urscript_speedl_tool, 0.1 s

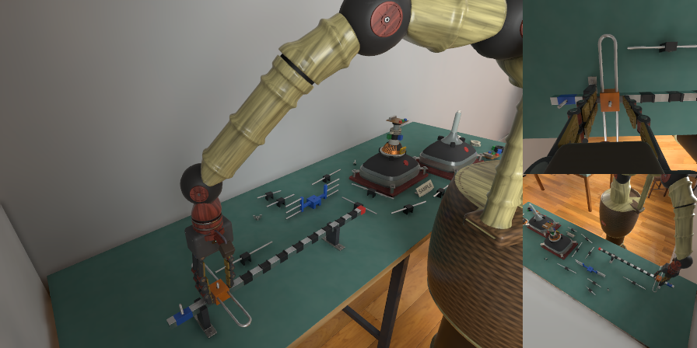R -134 573 532, 0 100 0, 79 1 61, 54. Base. Camera 1432, -2 47 88, 100 5 0

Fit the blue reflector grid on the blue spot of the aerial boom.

speedl(in_tool([0.000, 0.000, 0.000, 0.00, 0.00, 0.00]), a=5)
rq_move(151)
set_base([0.000, 0.000, 0.00])
